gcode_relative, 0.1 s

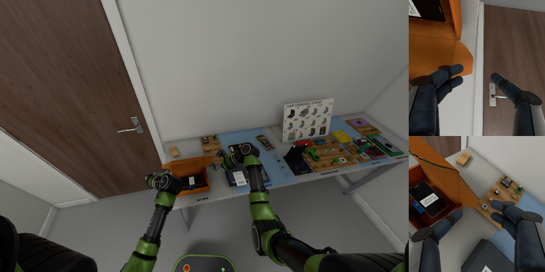R 622 -55 182, 54 50 -67, 81 -52 27, 46, tips 0 -32 145, 12 31 147, -12 31 147. L 514 257 198, 68 19 -71, -25 97 3, 45, tips 0 32 146, 12 -30 146, -12 -31 146. Base. Camera 112 2 943, 68 2 -74, 3 -100 0

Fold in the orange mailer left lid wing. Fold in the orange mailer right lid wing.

T1 G91 G1 X8.3 Y-0.6 Z-8.9 A-0.4 B-2.4 C5.3 S46.4
T2 G91 G1 X2.6 Y7.1 Z-5.3 A-8.3 B0.7 C6.2 S45.8
